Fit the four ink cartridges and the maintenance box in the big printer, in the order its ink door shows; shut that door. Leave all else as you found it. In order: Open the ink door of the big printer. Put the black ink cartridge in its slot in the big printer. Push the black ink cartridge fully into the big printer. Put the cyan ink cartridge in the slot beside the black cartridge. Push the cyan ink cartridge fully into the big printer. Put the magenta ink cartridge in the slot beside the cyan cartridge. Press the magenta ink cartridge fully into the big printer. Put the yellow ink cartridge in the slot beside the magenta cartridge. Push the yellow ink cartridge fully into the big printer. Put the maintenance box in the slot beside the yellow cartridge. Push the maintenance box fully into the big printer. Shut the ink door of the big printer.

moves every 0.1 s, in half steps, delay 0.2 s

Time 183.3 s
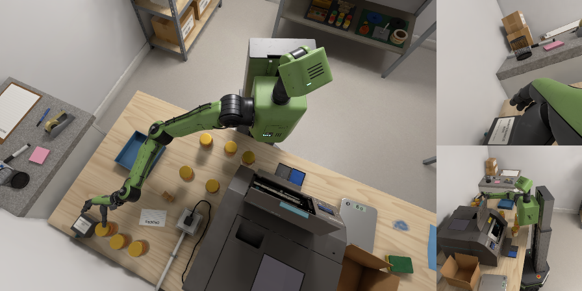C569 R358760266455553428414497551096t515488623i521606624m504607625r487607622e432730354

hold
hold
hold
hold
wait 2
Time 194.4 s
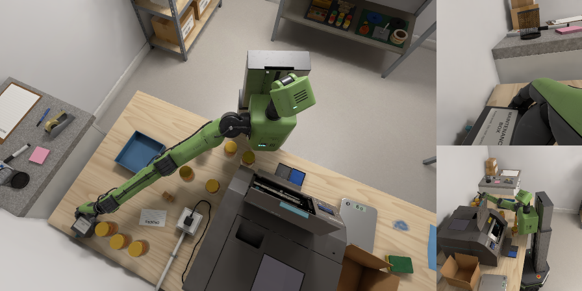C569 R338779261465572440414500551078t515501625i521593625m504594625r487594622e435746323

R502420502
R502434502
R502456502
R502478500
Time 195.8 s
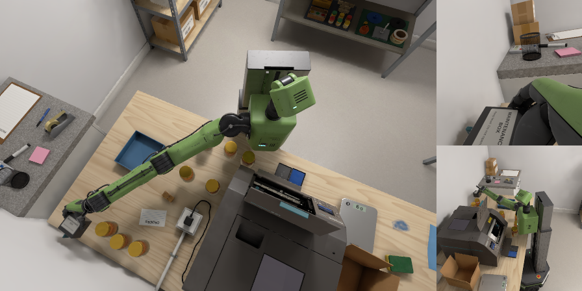C569 R338756261464572441414500551078t515501625i521593625m504594625r487594621e434737323

R502444498e500452500
R502442500t502547492e500452500
R502446500e500454500
R500452500e500454500
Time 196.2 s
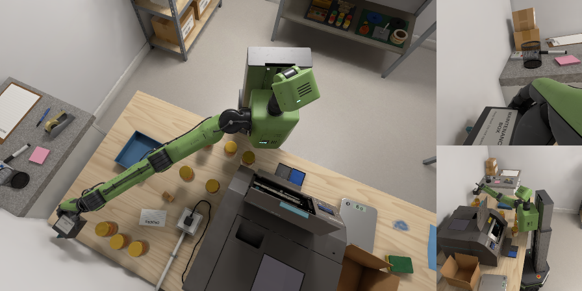C569 R338746261464572440414500551078t515501625i521593625m504594625r487594621e433727323

R500452500e500454500
R502452500e500454500
R502450500e500454500
R502452500e500454500
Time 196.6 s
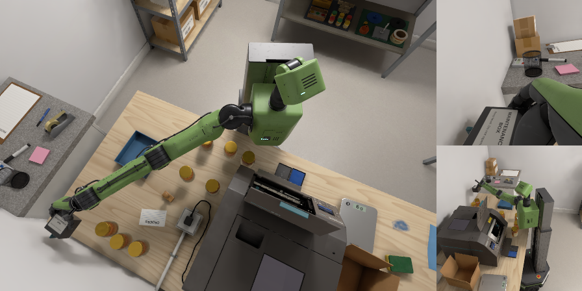C569 R338737262464572440414500551077t515501625i521593625m504594625r487594621e433719323

R500450500e500454500
R500452500e500454500
R502450500e500454500
R502450500e500454500
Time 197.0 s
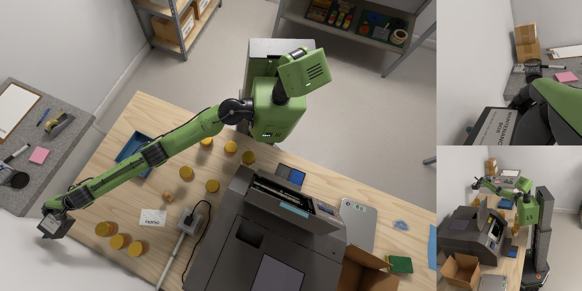C569 R338726262464572440414500551078t515501625i521593625m504594625r487594621e433707323

R502452500e500454500
R502450500e500454500
R502452500e500454500
R502454500r500492501e500456500
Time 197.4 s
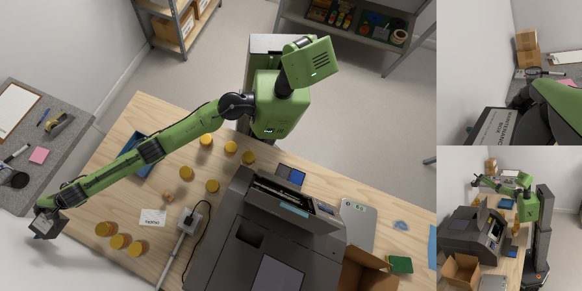C569 R338716262464572440414500551078t515501625i521593625m504594625r487594621e433697323

R502462500e500458500
R502470500e500466500
R500482500e500480498
hold
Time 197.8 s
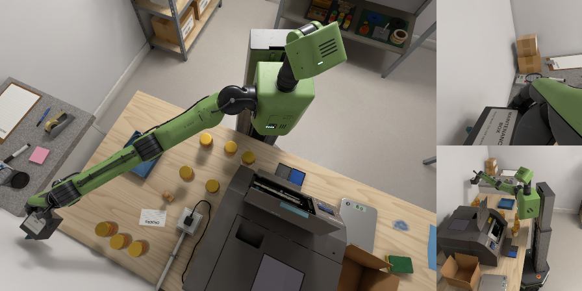C569 R338708262464572440414500551077t515501625i521593625m504594625r487594622e434690323

hold
hold
hold
R520512502498508500500
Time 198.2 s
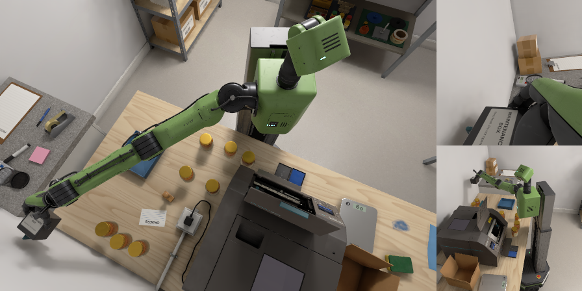C569 R337706261464572440414500551077t515501625i521593625m504594625r487594622e434687323

R542534502498518498500
R562556504500522498500
R575566513500524498500
R582572520500524500500
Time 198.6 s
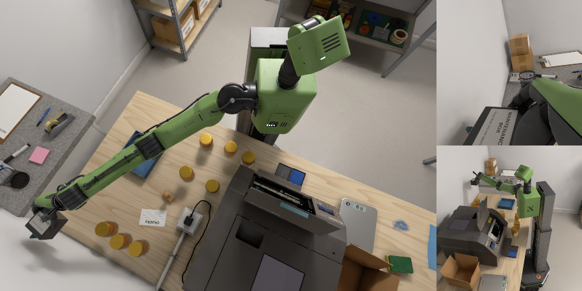C569 R345713262459572444420501560077t515501625i521593625m504594625r487594622e434696327

R580568526498522500500
R571560530500520500500
R561550530500516500500
R550538526500512502500
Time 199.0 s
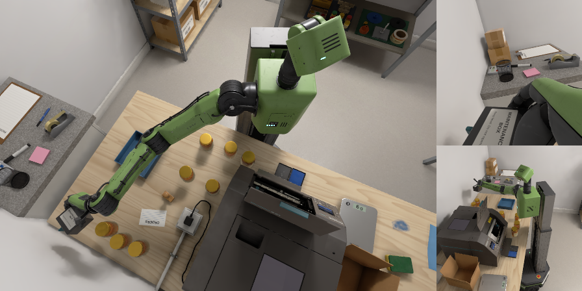C569 R361729268450572452431501572078t515501625i521593625m504594625r487594622e435708338

R539528520500508502500
R522514511500504500500
hold
hold
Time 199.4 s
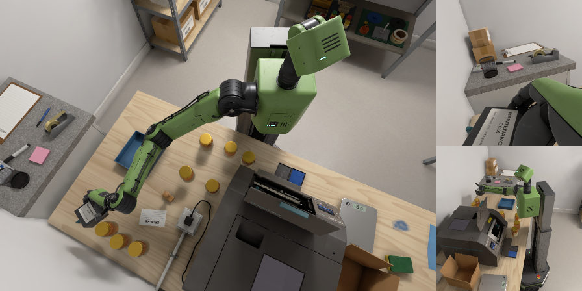C569 R369735272446571455436500577078t515501625i521593625m504594625r487594622e436712343

hold
hold
B498500502
B494500505
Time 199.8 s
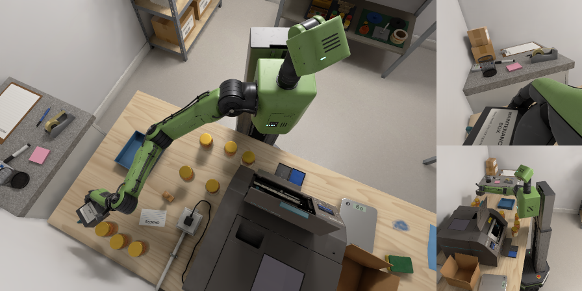C569 R369736272447572455436500577078t515501625i521593625m504594625r487594622e436712343

R502496502 B489500509
B484500512
B480500516
B475500519
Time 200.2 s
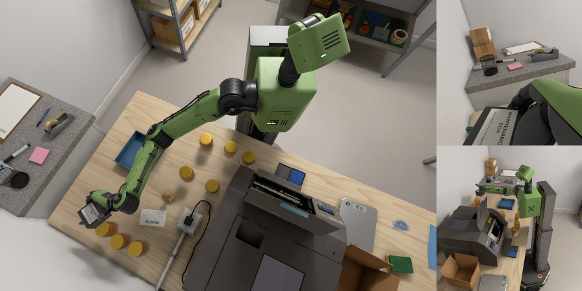C569 R371736271448572454434500575078t515501625i521593625m504594625r487594622e437712343

B471500523
R504496501 B467499526
B463499531
B459499533
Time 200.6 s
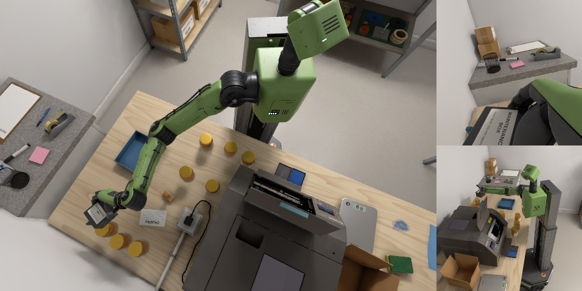C569 R380736271451572450429500570078t515501625i521593625m504594625r487594622e440712348

B456499536
B452498540
B448498544
B445498546
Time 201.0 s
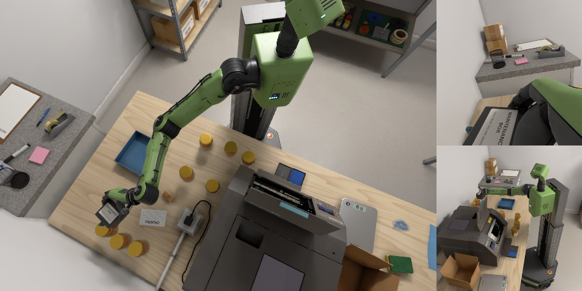C569 R393736272457572445421500562078t515501625i521593625m504594625r487594622e443712355

B443497548
B440497551
B437497552
R502496500 B434497553
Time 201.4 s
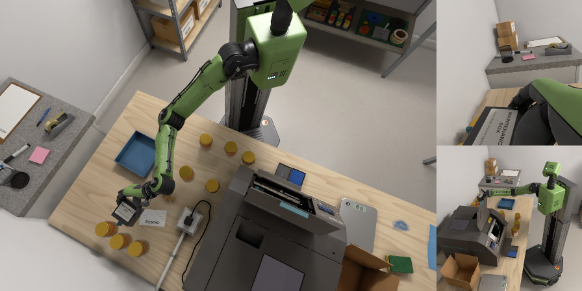C569 R409735275466572439413500550078t515501625i521593625m504594625r487594622e447712364

B432496557
B430496559
R502498500 B429496559
B428496559
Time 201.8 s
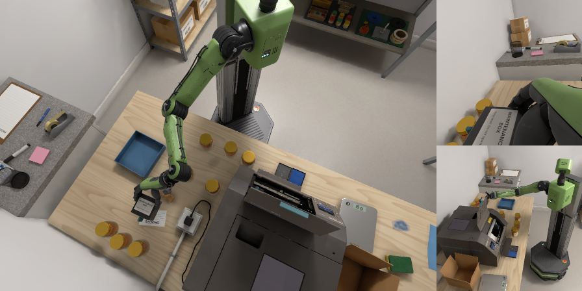C569 R428735281477572434406500534078t515501625i521593625m504594625r487594622e449712376

B427496561
B426495561
B425495562
B424495562
